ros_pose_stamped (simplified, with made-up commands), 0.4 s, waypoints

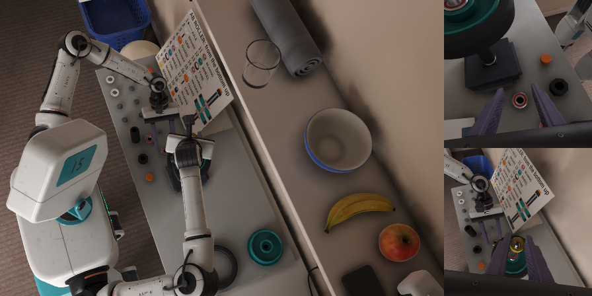R 458 121 381, 31 53 -79, 86 -50 0, 27. L 412 238 69, -9 -61 -79, -99 14 0, 53. Base. Camera 186 -373 1586, 26 32 -91, 92 -38 13
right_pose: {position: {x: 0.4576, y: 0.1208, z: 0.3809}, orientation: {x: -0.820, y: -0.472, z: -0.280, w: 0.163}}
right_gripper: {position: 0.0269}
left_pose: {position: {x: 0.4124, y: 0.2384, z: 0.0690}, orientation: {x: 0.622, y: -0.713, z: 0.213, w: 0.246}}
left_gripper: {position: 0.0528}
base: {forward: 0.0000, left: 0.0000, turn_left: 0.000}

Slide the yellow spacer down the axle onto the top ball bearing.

right_pose: {position: {x: 0.4615, y: 0.1261, z: 0.2738}, orientation: {x: -0.820, y: -0.471, z: -0.283, w: 0.163}}
right_gripper: {position: 0.0000}
left_pose: {position: {x: 0.4125, y: 0.2382, z: 0.0692}, orientation: {x: 0.622, y: -0.713, z: 0.213, w: 0.246}}
base: {forward: -0.0001, left: 0.0000, turn_left: 0.000}
